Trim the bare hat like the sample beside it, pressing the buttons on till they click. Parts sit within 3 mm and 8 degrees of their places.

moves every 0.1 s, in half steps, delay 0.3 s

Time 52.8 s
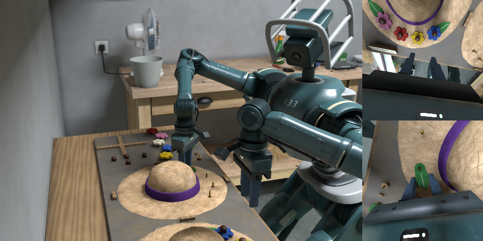C520 R501654559500600500452500412033e507576630 L538626461500600500476500597040e603593428

hold
R500496500
R500482500500502500500
R499464504498506500500
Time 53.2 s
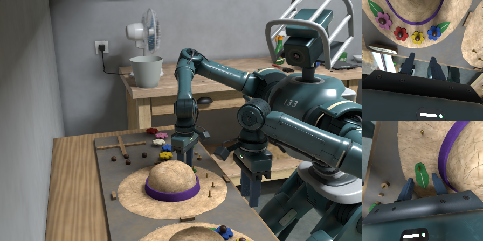C520 R501654559500600500452500412047e507576630 L538626461500600500476500597040e603593428

R499446512500516500500
R503440531500528500500
R507452567500540500500
R508470598500550500500e542488596
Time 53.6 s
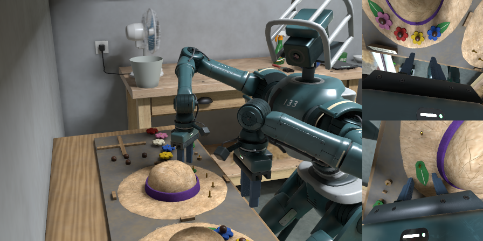C520 R501649560500600499449499414047e508575631 L538626461500600500476500597040e603593428

R507484612500556500500e552498604
R509490615500558498500e558510606
R509498615502558498500
R509506613502556500500
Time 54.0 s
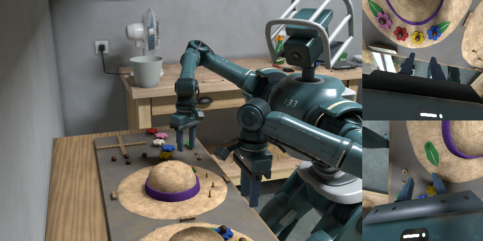C520 R502640575499600499425499434047e514571645 L538626461500600500476500597040e603593428

R509514605502548500500
R509516588502536498500
R506514565502522498500e540552548
R503510542502512500500
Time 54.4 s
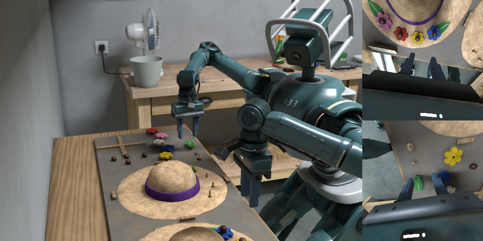C520 R504640599500600499405499470047e527576667 L538626461500600500476500597040e603593428

R500506518
hold
hold
hold
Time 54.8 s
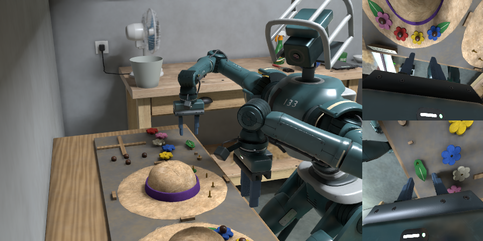C520 R505643611500600500401500485047e537586679 L538626461500600500476500597040e603593428

R502514498500490500500
R507530495500482500500
R507536495500486500500
R505534497500492500500
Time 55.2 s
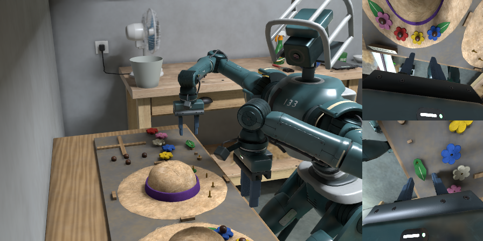C520 R505643611500600500401500484047e537586679 L538626461500600500476500597040e603593428

R502530498
R500526500
hold
R500504500
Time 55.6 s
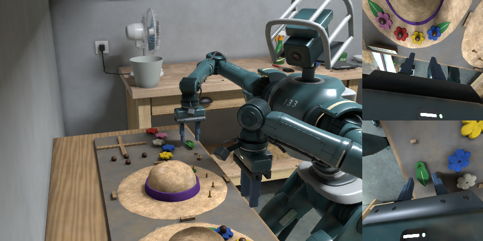C520 R506650610500600500403500475047e536588679 L538626461500600500476500597040e603593428

hold
hold
R500500500500500500482
hold
hold
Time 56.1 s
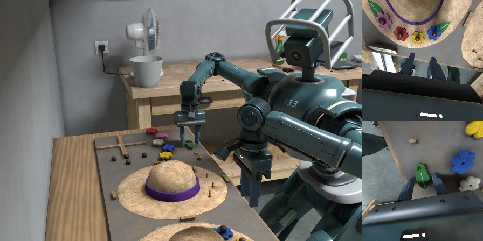C520 R506653610500600500403500475047e535589679 L538626461500600500476500597040e603593428

hold
hold
hold
R500492500500500500496
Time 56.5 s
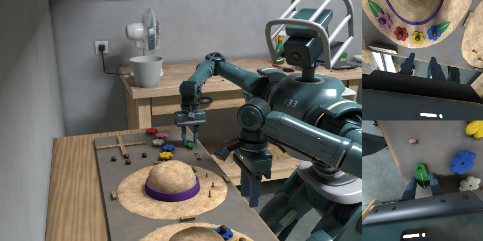C520 R506653610500600500403500475033e536589679 L538626461500600500476500597040e603593428

R500474500500498500500
R503458486500490500500
R506450464500478500500
R512456437500464500500
R518468410500452498500
R524480395500442498500
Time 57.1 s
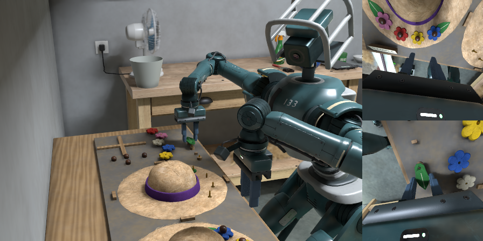C520 R507648609500600500404500472033e535588678 L538626461500600500476500597040e603593428

R525486389498434500500e437452406
R524488393498430500500e446460404
R524490397498430500500e452472403
R523494399498430500500e459480402
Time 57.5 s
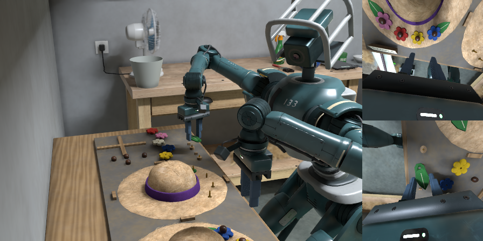C520 R510641592500600501419501442033e524578665 L538626461500600500476500597040e603593428

R520496402498430500500
R519498406498430500500
R521502406498428500500
R522504404500428500500
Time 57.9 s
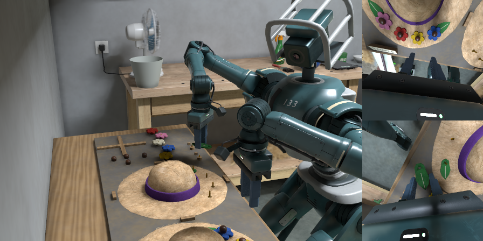C520 R515638570500600500458500409033e513571643 L538626461500600500476500597040e603593428

R520504402500430500500e486508398
R517506399498430500500e494510398
R514510394498430500500
R504512392498430502500
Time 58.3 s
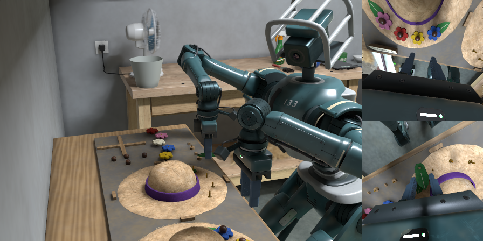C520 R520639550500600500509500400033e508572622 L538626461500600500476500597040e603593428

R488516391498434502500
R472518397498442502500
R457518410500452502500
R456516433500464502500
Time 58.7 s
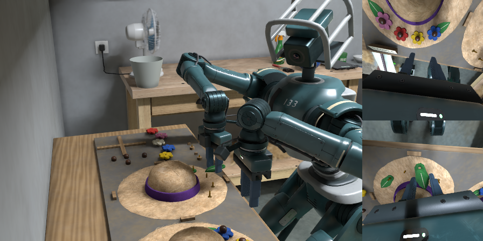C520 R522640528500600500557500418033e507576600 L538626461500600500476500597040e603593428

R463512455498478502500
R475508476498488502500
hold
R496500499
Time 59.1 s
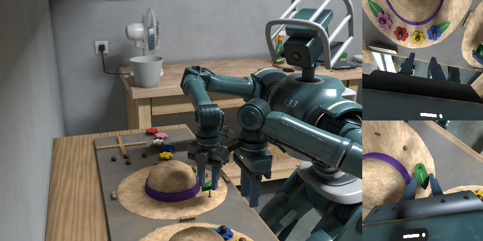C520 R515644507500600500584500445033e511584581 L538626461500600500476500597040e603593428

hold
hold
R500500500
R502500502
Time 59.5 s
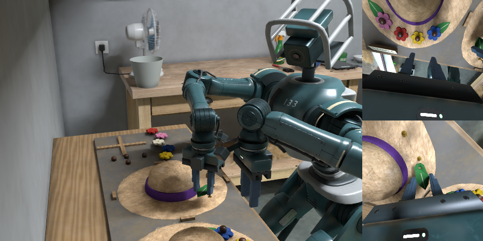C520 R512645505500600499586500448033e512585580 L538626461500600500476500597040e603593428

R506508510
R511514517
R509520514
R505520505
R502522500
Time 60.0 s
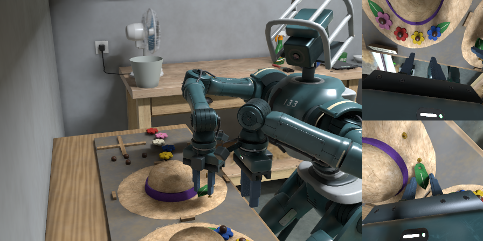C520 R513646506500600499585500448033e511585581 L538626461500600500476500597040e603593428

R502524500
R500524500
R500522500
R500514500
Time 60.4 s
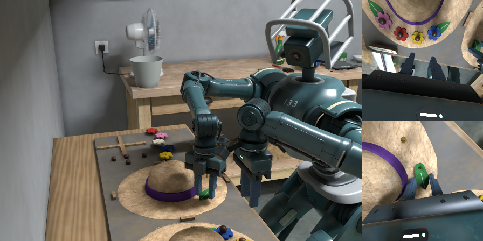C520 R514650508500600499585500448033e510587582 L538626461500600500476500597040e603593428

R500506500
hold
hold
R500500500500500500515
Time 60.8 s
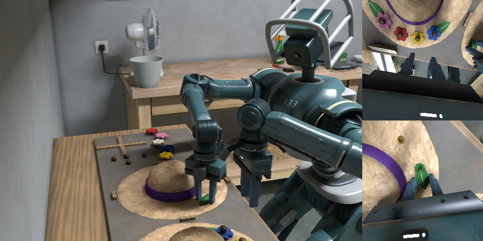C520 R514654508500600499585500448033e510589582 L538626461500600500476500597040e603593428

hold
hold
hold
R500492500
R500476500500502500500e504480499
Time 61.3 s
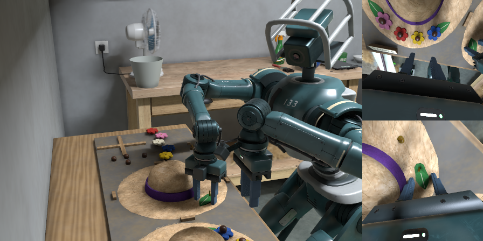C520 R514654508500600499585500448048e510589582 L538626461500600500476500597040e603593428

R505456507500508500500
R514444522500518500500
R527448545500528498500
R538460574500540498500
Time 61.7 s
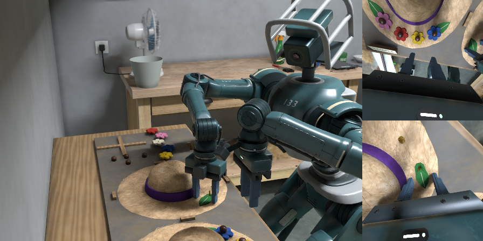C520 R514652508500600499585500448048e510587582 L538626461500600500476500597040e603593428

R535474596500548500500
R520480609502554500500
R499486613502560498500e492470605
R477490610500564498500e499476611
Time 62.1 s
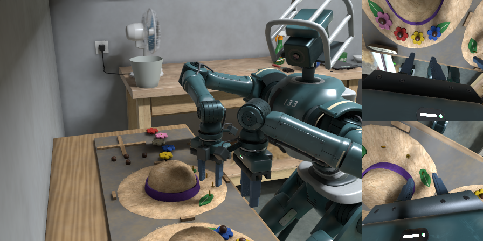C520 R520641519500600499570499429048e508577596 L538626461500600500476500597040e603593428

R461492606500566498500e503486612
R450494603502568498500e510494609
R444498600502568498500e515500604
R440502599502568500500e521506599
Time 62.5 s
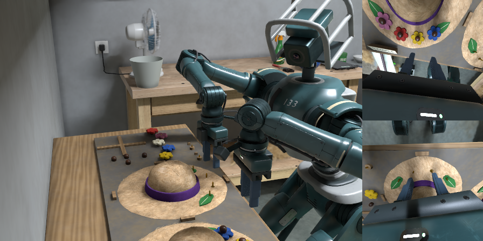C520 R520638540500600499538499408048e507573613 L538626461500600500476500597040e603593428

R441504597502566500500e524510594
R441506597500564500500e529514589
R441510597500560500500e531518581
R441514597502554500500e532522575
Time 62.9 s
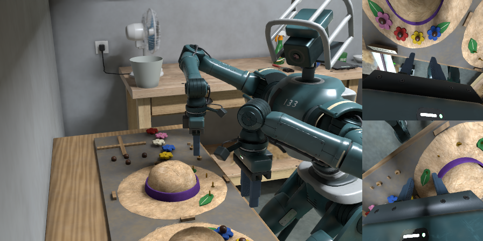C520 R507638564500600500483500401048e511574641 L538626461500600500476500597040e603593428

R442516591502546500500e530524564
R448516585500540500500e530522556
R457514570500530500500e523520542
R470512549502518500500
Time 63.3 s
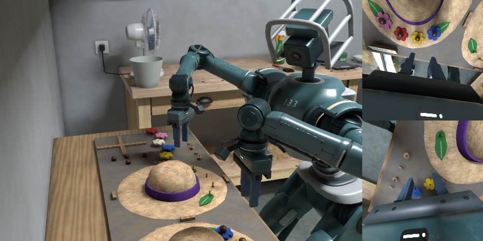C520 R496640582500600500447500415048e516577654 L538626461500600500476500597040e603593428

R482508527502508500500
hold
R499500504
hold
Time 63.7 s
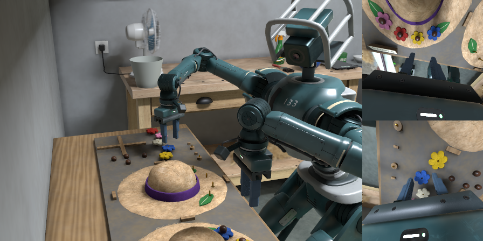C520 R487643597500600500430500429048e521581663 L538626461500600500476500597040e603593428

hold
R499514504500502500516
R498526510
R498534510
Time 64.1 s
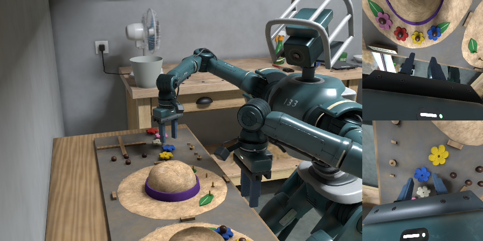C520 R486643599500600500429500430048e522582664 L538626461500600500476500597040e603593428

R499532504
R500530502
R500524500
R500514500
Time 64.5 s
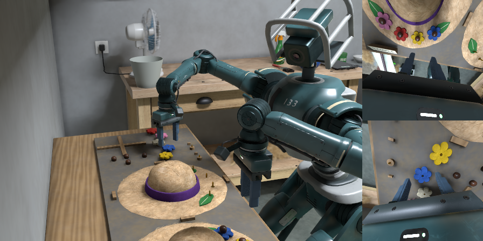C520 R486649600500600500428500431064e521584665 L538626461500600500476500597040e603593428

hold
hold
hold
R500500500500500500479
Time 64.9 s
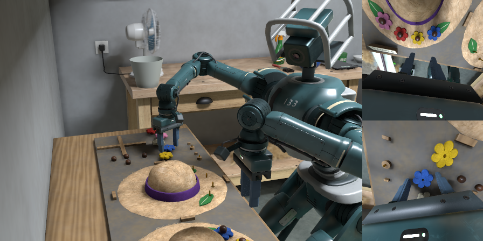C520 R486653600500600500428500431064e521586665 L538626461500600500476500597040e603593428

hold
hold
hold
hold
hold
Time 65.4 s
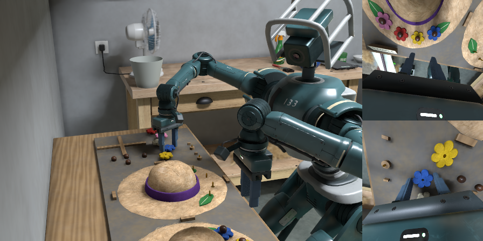C520 R486653600500600500428500430051e521586665 L538626461500600500476500597040e603593428

R500490500
R500474500
R505458489
R513450468
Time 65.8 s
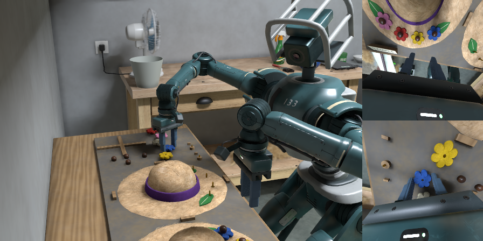C520 R486653600500600500428500431045e521586665 L538626461500600500476500597040e603593428

R524456440e484462463
R536470416
R541484401
R545496393500498500500
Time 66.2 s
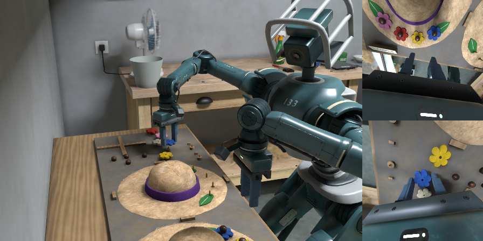C520 R487645597500600500428500431044e521583663 L538626461500600500476500597040e603593428

R542506397
R538514406e470486417
R529516425e479490432
R523514446e487494450
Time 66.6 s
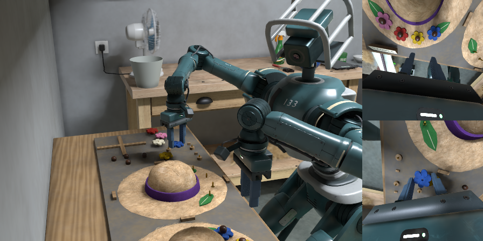C520 R495641577500600501428500430044e514576649 L538626461500600500476500597040e603593428

R513508470
R505502489
R500500498
hold
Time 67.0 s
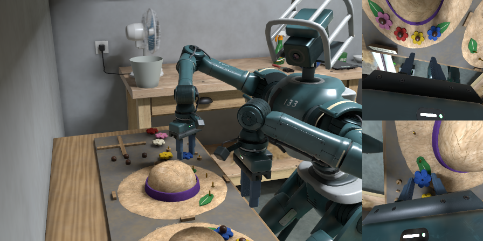C520 R502644561500600501429500430044e509574634 L538626461500600500476500597040e603593428

hold
R515508489
R528514478500502500500
R523518479
R513520489
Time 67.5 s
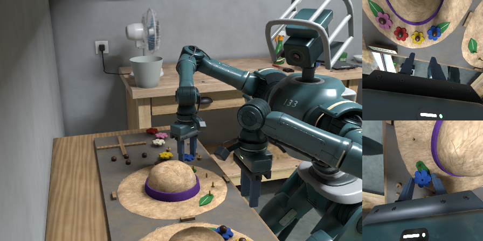C520 R502644559500600500429500430044e508574632 L538626461500600500476500597040e603593428

R505522497
R502522498
R500522498
R500524500
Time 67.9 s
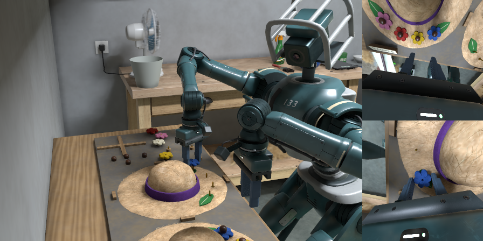C520 R507648556500600500428500431044e507574628 L538626461500600500476500597040e603593428

R500516500
hold
hold
hold
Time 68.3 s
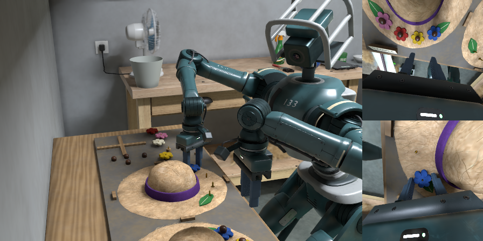C520 R507653556500600500428500431044e506577627 L538626461500600500476500597040e603593428

R500500500500502500512
hold
hold
hold
R500490500
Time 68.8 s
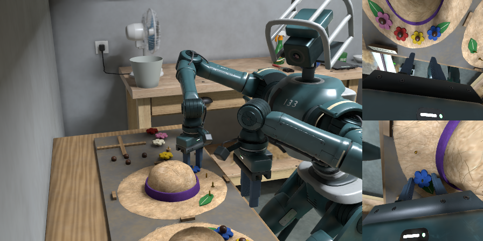C520 R507653556500600500428500431046e506577627 L538626461500600500476500597040e603593428

R500472500500502500500
R490456510500510500500
R475446527500520500500
R454452551500534500500e521480554
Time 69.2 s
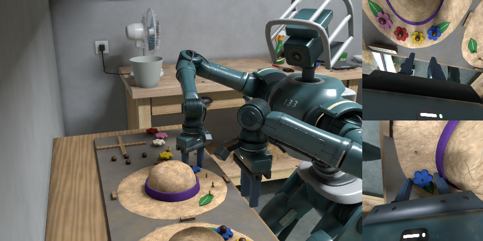C520 R507653556500600500427500431056e506577627 L538626461500600500476500597040e603593428

R435468571500546500500e524488567
R426486582500550500500
R428500582500544500500
R439508568500534500500
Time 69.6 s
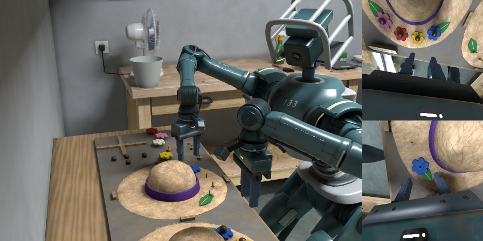C520 R502643561500600500418500442056e509573634 L538626461500600500476500597040e603593428

R456510547500522500500
R475506527502510500500
R489504512
hold
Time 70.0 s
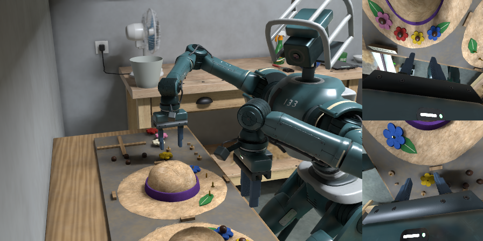C520 R487642578500600499404500471056e513575647 L538626461500600500476500597040e603593428

hold
hold
R499514506500500500503
R500528510
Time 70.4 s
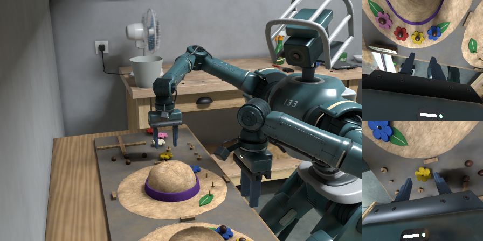C520 R484643581500600500403500475056e513576649 L538626461500600500476500597040e603593428

R500536510
R499534506
R499532504500498500500e498506500
R500526502
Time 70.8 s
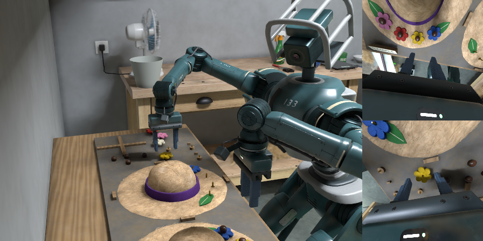C520 R484646582500600500403500475059e513577649 L538626461500600500476500597040e603593428

R500514500
hold
hold
hold
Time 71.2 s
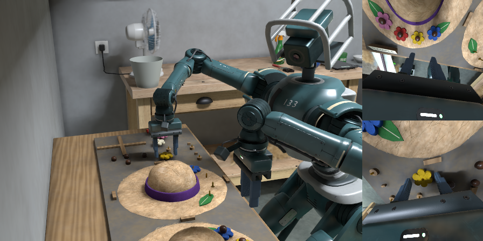C520 R484652583500600500403500474059e513579650 L538626461500600500476500597040e603593428

R500500500500500500483
hold
hold
hold
R500492500
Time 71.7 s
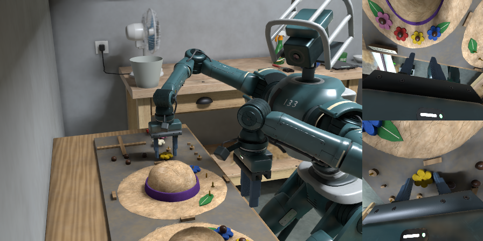C520 R484653583500600500403500474051e513580649 L538626461500600500476500597040e603593428

R502474500
R510458490
R529450472
R548456449
